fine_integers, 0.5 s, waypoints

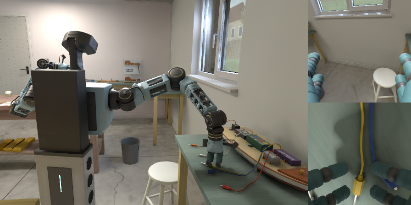R -56 -658 11, 3 -8 -100, -95 32 -5, 26, tips 19 -21 109, 19 21 109, -19 21 109, -19 -21 109. L 453 176 370, 50 -83 -23, -86 -49 -10, 112, tips 19 66 131, 19 -66 131, -19 -66 131, -19 66 131. Camera -893 -456 476, 97 9 -22, 9 -100 2
-5633,-65838,1055,18183,-25275,1275,2603,1857,-2089,10918,1857,2134,10920,-1857,2135,10921,-1857,-2075,10900,45324,17595,37049,17772,-11295,14908,11170,1857,6612,13103,1857,-6616,13100,-1857,-6616,13100,-1857,6616,13100

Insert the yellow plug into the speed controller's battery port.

-5103,-65790,-970,19184,-24868,-48,2661,1857,-2080,10878,1857,2150,10905,-1857,2150,10905,-1857,-2113,10907,45307,17618,37050,17767,-11289,14915,11170,1857,6612,13103,1857,-6616,13100,-1857,-6616,13100,-1857,6616,13100
